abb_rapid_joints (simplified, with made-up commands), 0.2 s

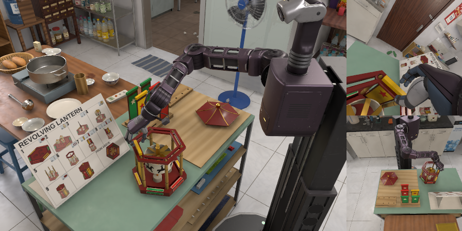R joints 84 29 -99 94 51 -54 54, 574 -22 226, 4 -3 -100, 91 41 2, 28, tips 13 19 104, 20 59 105, 5 60 105, -8 34 53, -18 32 49. Torso joints 780. Base. Camera 405 853 1049, 3 -78 -62, -100 -3 0
MoveAbsJ [83.8,29.3,-98.6,94.0,50.8,-54.3,54.4], v10, fine, tool0;
g_MoveTo 27.7;
Set_thumb [12.7,18.9,104.4];
Set_index [20.3,58.9,105.0];
Set_middle [5.2,59.5,104.9];
Set_ring [-8.1,33.8,53.3];
Set_little [-17.7,32.1,49.0];
Set_torso [779.7];
Set_base [0.0,0.0,0.0];

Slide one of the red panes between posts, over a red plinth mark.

MoveAbsJ [84.6,35.5,-97.7,99.5,50.6,-57.4,56.9], v200, fine, tool0;
g_MoveTo 27.9;
Set_thumb [12.7,19.0,104.4];
Set_index [20.3,59.1,105.0];
Set_middle [5.2,59.8,104.8];
Set_ring [-8.1,33.7,54.1];
Set_little [-17.6,32.5,49.8];
